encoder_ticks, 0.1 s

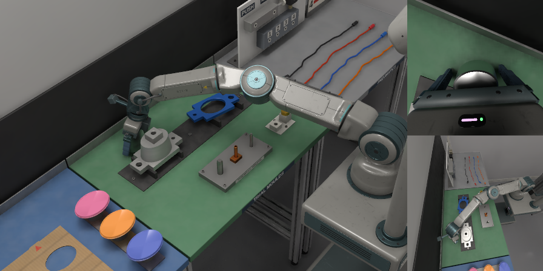R joints -9 78 59 39 118 -66 17, 764 323 17, 24 12 -96, 44 -90 0, 110. Torso joints 512. Base. Camera -370 1121 1307, 51 -51 -69, -74 -67 -6
1948,2931,2714,2488,3390,1295,2236,110,512,0,0,2048

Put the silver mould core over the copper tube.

1948,2931,2714,2488,3390,1296,2236,70,512,0,0,2048
